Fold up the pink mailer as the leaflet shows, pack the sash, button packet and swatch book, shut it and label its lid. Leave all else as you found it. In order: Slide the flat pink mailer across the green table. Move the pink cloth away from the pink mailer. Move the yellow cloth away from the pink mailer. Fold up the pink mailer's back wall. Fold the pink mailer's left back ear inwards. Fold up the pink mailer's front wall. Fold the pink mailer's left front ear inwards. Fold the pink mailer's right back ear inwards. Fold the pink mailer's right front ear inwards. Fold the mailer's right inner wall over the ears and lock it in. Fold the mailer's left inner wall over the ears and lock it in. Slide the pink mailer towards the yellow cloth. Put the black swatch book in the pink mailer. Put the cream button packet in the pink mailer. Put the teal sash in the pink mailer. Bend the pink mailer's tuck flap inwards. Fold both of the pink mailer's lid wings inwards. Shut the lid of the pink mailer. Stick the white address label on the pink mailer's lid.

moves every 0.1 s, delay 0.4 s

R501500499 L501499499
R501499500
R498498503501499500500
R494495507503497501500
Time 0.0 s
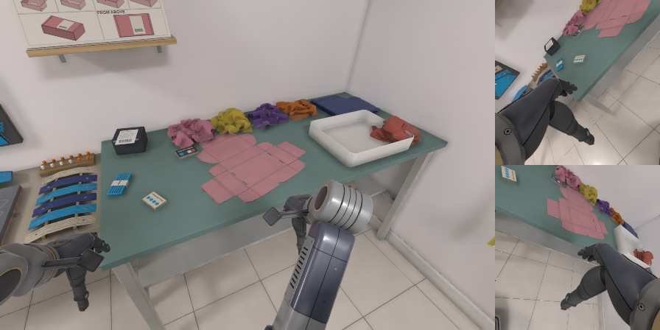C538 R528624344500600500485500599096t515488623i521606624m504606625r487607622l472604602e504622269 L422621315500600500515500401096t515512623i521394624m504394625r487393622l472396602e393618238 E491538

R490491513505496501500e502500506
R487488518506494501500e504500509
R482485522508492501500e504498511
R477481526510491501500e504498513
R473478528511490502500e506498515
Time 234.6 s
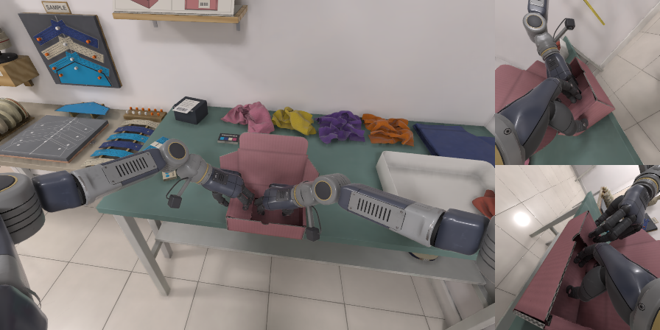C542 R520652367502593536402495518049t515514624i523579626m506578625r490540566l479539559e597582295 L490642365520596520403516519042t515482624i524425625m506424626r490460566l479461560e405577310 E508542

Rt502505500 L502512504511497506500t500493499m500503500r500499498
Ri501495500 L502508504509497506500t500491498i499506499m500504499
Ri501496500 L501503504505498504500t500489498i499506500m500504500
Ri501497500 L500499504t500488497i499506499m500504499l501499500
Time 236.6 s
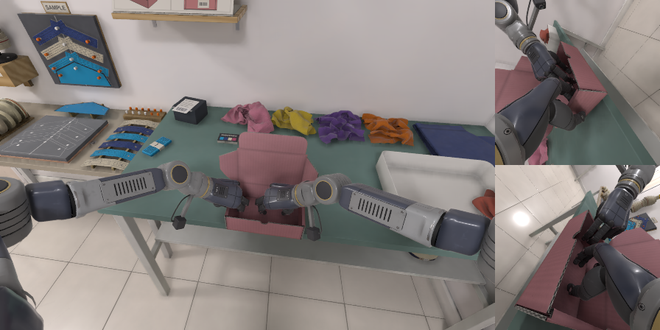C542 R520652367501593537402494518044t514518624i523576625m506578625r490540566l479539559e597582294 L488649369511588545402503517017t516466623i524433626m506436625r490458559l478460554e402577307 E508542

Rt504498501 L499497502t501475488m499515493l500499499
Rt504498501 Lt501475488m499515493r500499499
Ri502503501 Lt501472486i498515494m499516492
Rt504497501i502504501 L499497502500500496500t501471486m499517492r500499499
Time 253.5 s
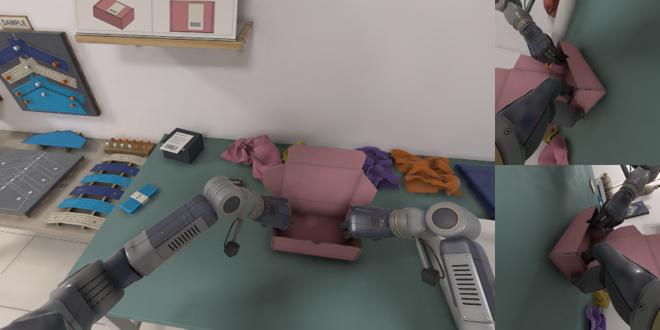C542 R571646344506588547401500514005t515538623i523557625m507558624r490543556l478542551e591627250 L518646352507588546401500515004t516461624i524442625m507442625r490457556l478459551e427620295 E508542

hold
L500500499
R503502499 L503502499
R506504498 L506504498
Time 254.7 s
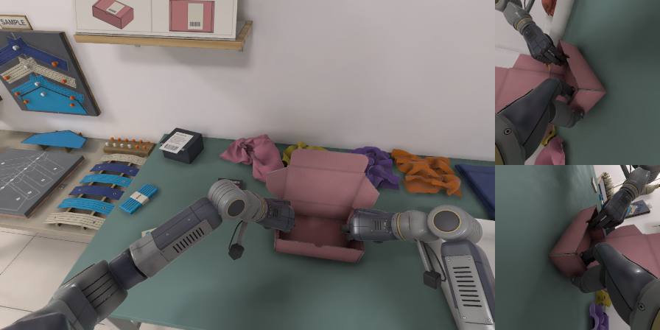C542 R573649343506588547401500514005t515537624i523558625m506558625r490543556l478542551e591628248 L520649351507588546401500515005t516462624i524442625m507442625r490457556l478459551e428620294 E508542

Rr500498506l500500503 Li500492500r500502506l501502505
Ri500507500r500499505l500499503 Lt499508500r500502504l500501504
Ri500502500r500500503l501498506 Lr500502507l500501503
R499498499r500500502 L499498499t499502500l500500502
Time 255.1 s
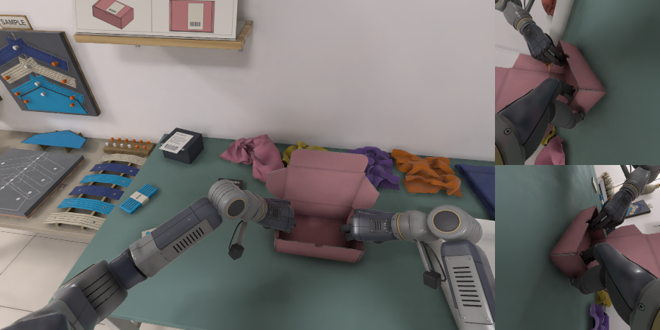C542 R573649343507588546401500514012t515534624i524561625m506561625r490543556l478542551e591628248 L520649351507588546401500515012t516465624i524438625m507438625r490457556l478459551e428621294 E508542

R499484498t500499501r500500502 L499484497r500501505
R499467496r500500502 L499467495l501500502
R499459495r500500502l500500501 L499459494
R500460494r500500502 L497461495500499500500t500505500i500496500m499496500l501500502
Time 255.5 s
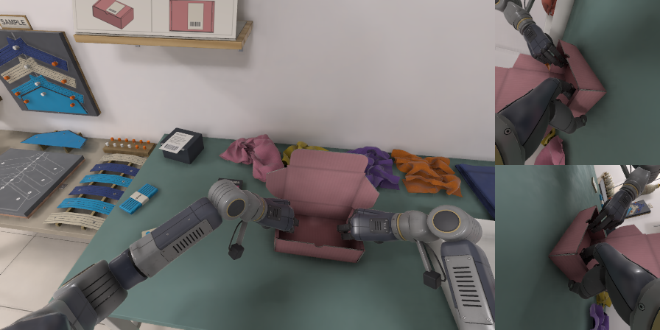C542 R573649343507588546401500514030t515525624i524570625m506570625r490541561l478541555e591628248 L520649351507588546401500515030t515475624i524430625m507430625r490459561l478460555e428621294 E508542

R514472493497499503500r500500502 L484474500497491498500t500513500i500487500m499488500
R530485492493498507500 L470489505494482496500t500521500i500480500m500480500l500500502e487505489
R539491491491497508500 L463496508494477495500t500519500i500482500m500482500l500500501e486510482
R540491491491497508500 L462497508494476495500t500512500e489511481
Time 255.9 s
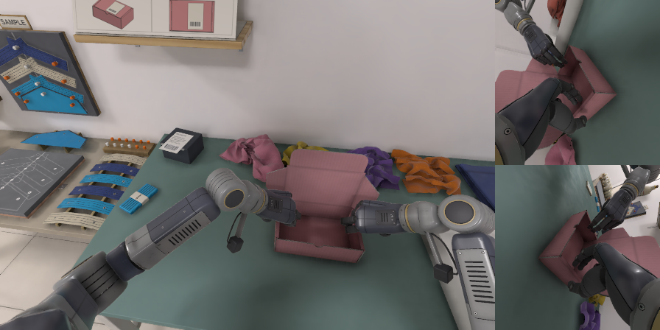C542 R573637342507588546401500514031t515524625i524570625m506570625r490541563l478540559e594625251 L520637350507588546401500515031t515476624i524430625m507430625r490460566l479461558e428617298 E508542

R539491491491497508500 L463498509493476495500e492509483
R537492491492497508500 L465498510493476495500
R524495494495499505500 L469498514493476496500
L473498519494476496500
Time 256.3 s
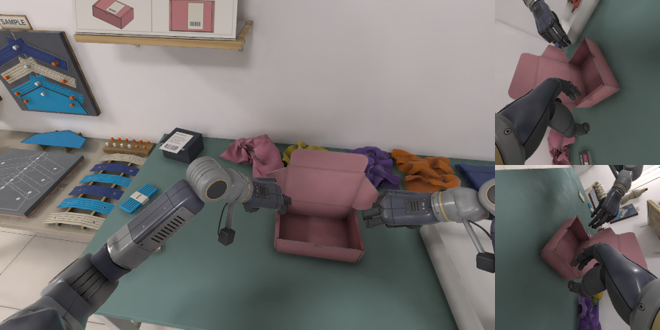C542 R584629339498592539401493511031t515524625i524570625m506570625r490541565l478540559e602618254 L509630351501591541401505491067t515494624i524412625m506412625r490460566l478461559e423618295 E508542

R499499499 L479500524494477496500
L485501529493477495500
L490501534493476495500
L493502537494476495500
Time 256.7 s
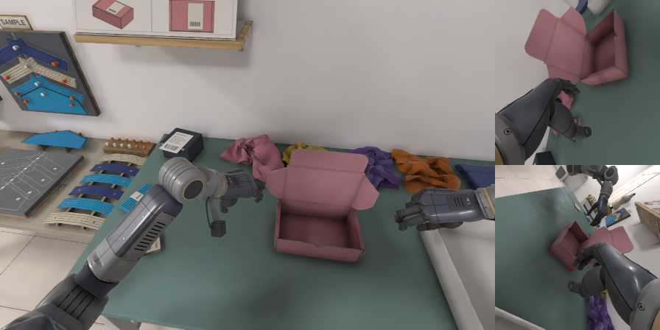C542 R598626335486595528402483509031t515524625i524570625m506570625r490541565l478540559e608610257 L493629356495595530411510455076t515499624i524408625m506408625r490460566l478461559e421622288 E508542

L495502538494476495500
L495502539494476496500
L495504539494476496500e515480525
L495508538495477495500
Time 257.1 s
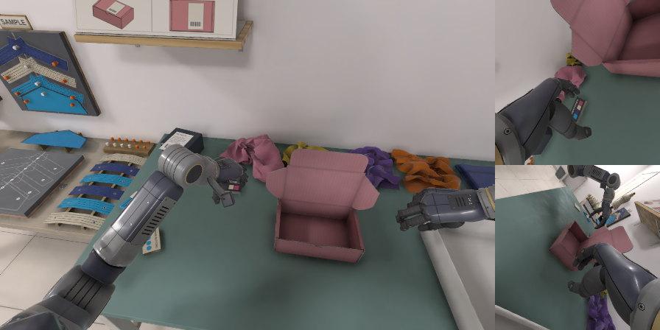C542 R598626335487595528402483509031t515524625i524570625m506570625r490541565l478540559e608610257 L486630369494598518434509425076t515499624i524408625m506408625r490460566l478461559e424620293 E508542

L496520530496482496500
L498531520497488498500
L498524510499494499500
hold
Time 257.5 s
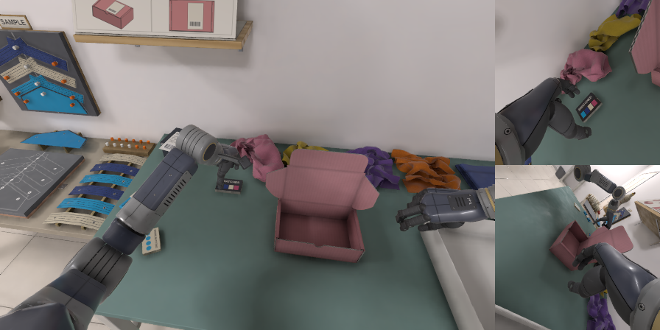C542 R598626335487595528402483510031t515524625i524570625m506570625r490541565l478540559e608610257 L484632386496600505466503406076t515499624i524408625m506408625r490460566l478461559e430612303 E508542

hold
L499499498501500500500
L499500499
L499501499t500497500i500503500m500503500
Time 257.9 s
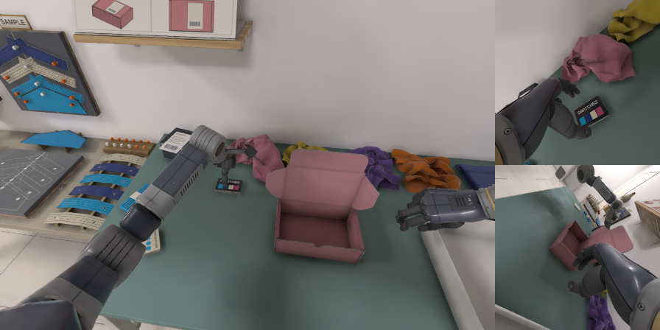C542 R598626335487595528402483510031t515524625i524570625m506570625r490541565l478540559e608610256 L483642395500600499486499401076t515499624i524408625m506408625r490460566l478461559e436610307 E508542

L500507499t500494501m500502500
L501514499t500497500i500502500m500502500
L500518498t500499500m500501500
L499519499t500498500i500503500m500503500
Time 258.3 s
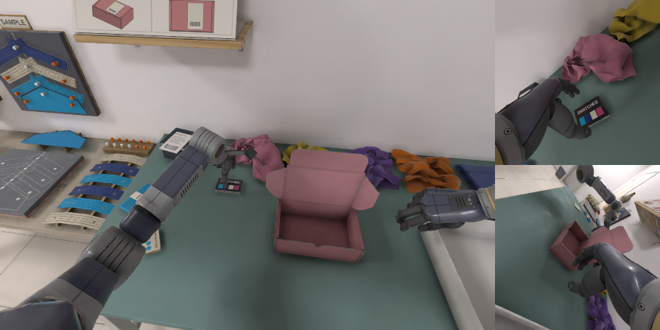C542 R598626335487595528402483510031t515524625i524570625m506570625r490541565l478540559e608610257 L483642396500600500486500401076t515499624i524408625m506408625r490460566l478461559e435611307 E508542

L499516499t500497500m500502500
L500512499t500498500m500502500
L500507499t500496500i500502500m500502500
Lt500501500i500500501
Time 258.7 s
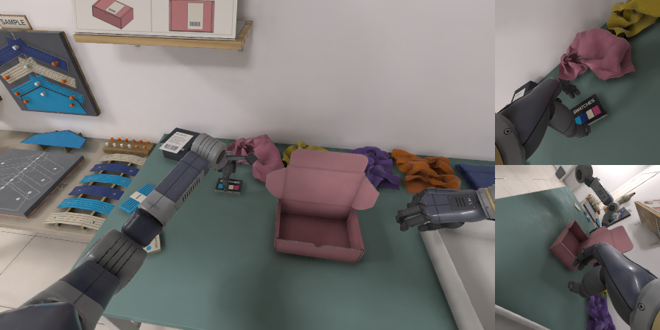C542 R598626335487595528402483510031t515524625i524570625m506570625r490541565l478540559e608610257 L483648395500600500486500401070t515495624i524411625m506410625r490460566l478461559e436612305 E508542

Lt500501500i500499500
Lt500497500i500504500m500503500
Lt500495500i500503500m500505500
Li500505500m500505500
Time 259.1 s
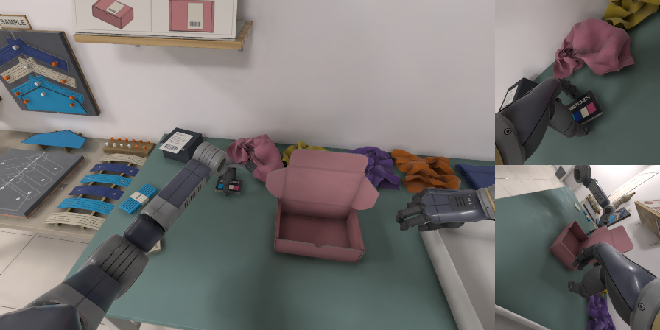C542 R598626335487595528402483510031t515524625i524570625m506570625r490541565l478540559e608610257 L483653395500600500486500401064t515492624i524414625m506412625r490460566l478461559e437614304 E508542

Lt500496500i500505500m500505500
Lt500496500m500505500
Lt500501500i500501500m500505500
Lt500499500m500501500
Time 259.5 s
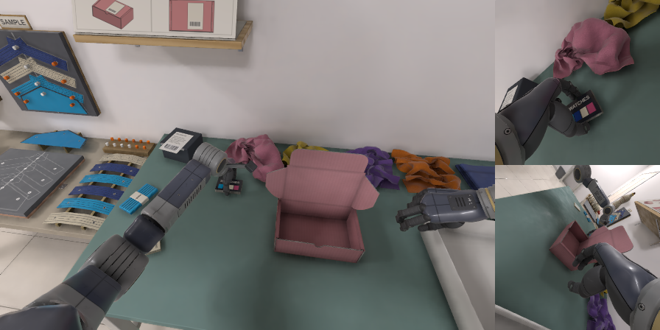C542 R598626335487595528402483510031t515524625i524570625m506570625r490541565l478540559e608610257 L483653395500600500486500401058t515489624i524416626m506416625r490460566l478461559e437614304 E508542

Lt500494500i500503500m500502500r500500499l500500499
Lt501487499i499506499m500504499r500500497l501500497
Lt501484498i499507499m500506498
Lr500500497
Lt501485498i500508499m500508498r500500497l501499498
Lm500508499l501499498
